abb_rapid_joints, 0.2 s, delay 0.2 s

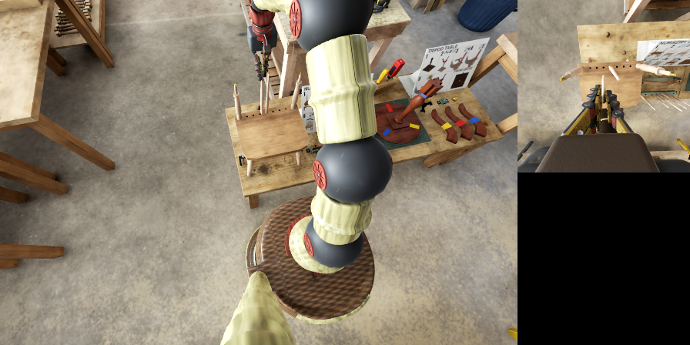R joints -1 25 23 74 0 58 1, 695 12 555, -1 0 -100, 0 -100 0, 7. Torso joints 330. Base. Camera 35 180 1235, 35 -8 -93, -23 -97 0
MoveAbsJ [-1.0,25.1,23.1,73.9,-0.2,58.3,1.0], vmax, fine, tool0;
g_MoveTo 7.4;
Set_torso [330.4];
Set_base [0.0,0.0,0.0];

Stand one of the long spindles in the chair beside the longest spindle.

MoveAbsJ [-1.0,29.3,21.5,69.2,0.1,59.7,0.9], vmax, fine, tool0;
g_MoveTo 7.6;
